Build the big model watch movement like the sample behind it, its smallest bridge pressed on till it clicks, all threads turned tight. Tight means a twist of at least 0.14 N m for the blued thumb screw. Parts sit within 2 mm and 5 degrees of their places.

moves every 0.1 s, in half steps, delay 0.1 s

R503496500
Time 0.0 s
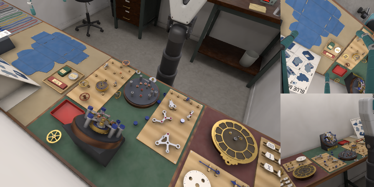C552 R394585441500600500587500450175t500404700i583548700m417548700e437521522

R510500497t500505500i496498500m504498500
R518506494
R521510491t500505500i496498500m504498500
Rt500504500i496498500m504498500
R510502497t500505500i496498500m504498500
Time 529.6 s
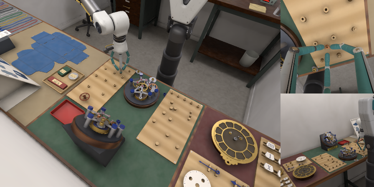C552 R483662418500600500486500599021t500483699i515508700m485509700e426565481

R503522500e500500500
R503518500
R502514499
hold
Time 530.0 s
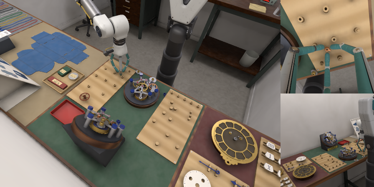C552 R483665418500600500486500599021t500483699i515508700m485509700e427566481

hold
hold
Rt500505500i496498500m504497500
hold
Rt500505500
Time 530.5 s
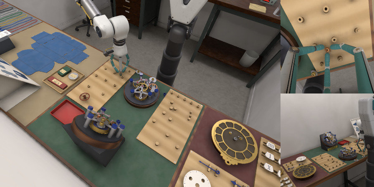C552 R483666418500600500486500599020t500484699i514508699m485509699e427566480

Rt500505500i496498500m504498500
Rt500505500i496498500m504498500
Rt500505500i496497500m504498500
Rt500502499i497498499m503498499
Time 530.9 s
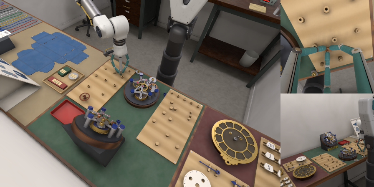C552 R483666418500600500486500599011t500489700i510507699m490506700e427566480

R502506503t500506498i493495497m507495497
hold
Rt500507498i492496497m508495497
hold
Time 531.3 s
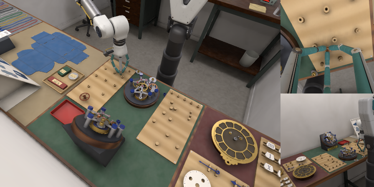C552 R483666418500600500486500599009t500490699i510506699m490506699e427566480

hold
R502502503
R502500503
R502498503
R502494503
R506484501500494500500
R508472497500488500500
